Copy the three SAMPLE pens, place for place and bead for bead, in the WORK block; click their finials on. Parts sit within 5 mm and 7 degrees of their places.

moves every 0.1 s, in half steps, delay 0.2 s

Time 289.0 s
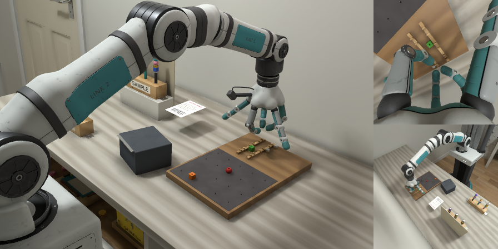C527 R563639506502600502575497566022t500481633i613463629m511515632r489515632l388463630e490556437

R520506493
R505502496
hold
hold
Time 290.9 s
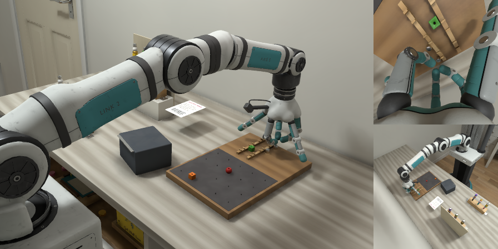C527 R570646506503600502575496566011t500487632i613464629m508511632r493511633l390464631e493566438

R499516498t500500501i500500499m499500500r501500499l498499498
R499512498t500503499i499500501m498497499r502497498l499500499
Rt500505497i496501503m496496497r504496496l501500500
R500502490i494502505r504495496l505502504
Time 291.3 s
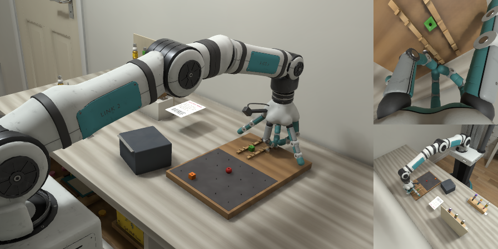C527 R570650507503600503575496566005t500490631i611464630m507509631r493508631l391464633e493567439

R502502476t500503498m497497498r504497497l506502505
R505500469i494502505m497499499r503499499l504501503
R505500469t500500501i494502505m498500500l502501501
R502500476t500499501i494502504r502500500
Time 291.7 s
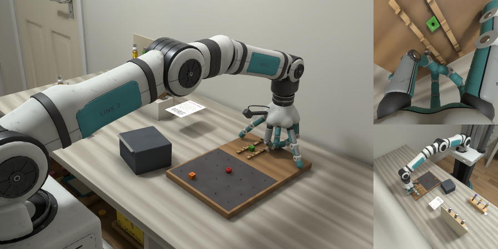C527 R571650504503600503575496566000t500494629i606466634m506506630r494506630l398467639e493563437

Ri494502504m498500500l502501501
R501496494t500499501i494502504m498501500l504501502
R500486497t500499502i494502503m498501501r501500500
R499480498i497501502
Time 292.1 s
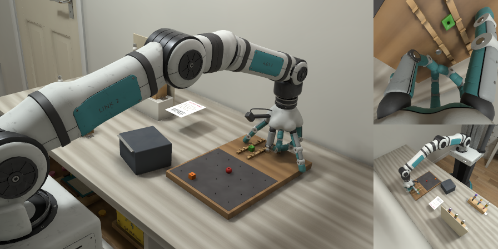C527 R571650501503600503575496566001t500493629i599468640m507506630r494506631l401468640e493561436

R499478498t500497503i515495489m499502502r500502502l488496491
R498484497t500497502i516495489
Rm500501501r501502501l488496491
Ri506498494l492498494
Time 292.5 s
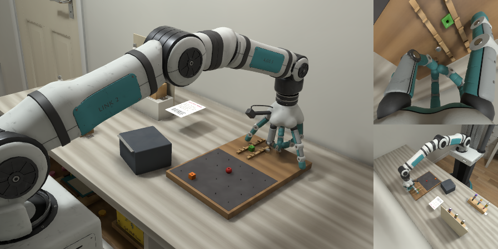C527 R571646501503600503575496566005t500490632i607465635m507508632r493508633l395466636e493559435

R499498498r501501499
R499488496t500496500m501503500r498503500l497499498
R498478494t500493500i504499496m503506500r496506500
R499478488498504504500t500492500i504499496m504507500r496506500
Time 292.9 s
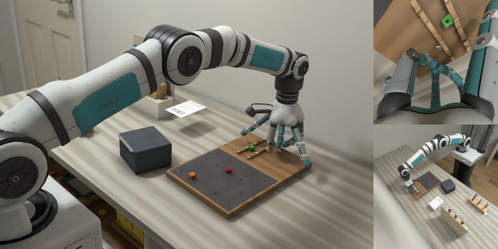C527 R571646501503600503575496566006t500489633i610465632m507508633r493509633l387464630e493558435

R500486483495506506500t500495500
R498494484
R497496492498502501500
Rr500501500
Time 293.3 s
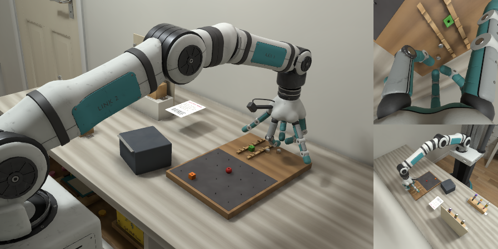C527 R571642498500600500577499564021t500481633i610465632m511515633r489514633l389464631e493558434

R499498498
hold
R500508503
R500520510
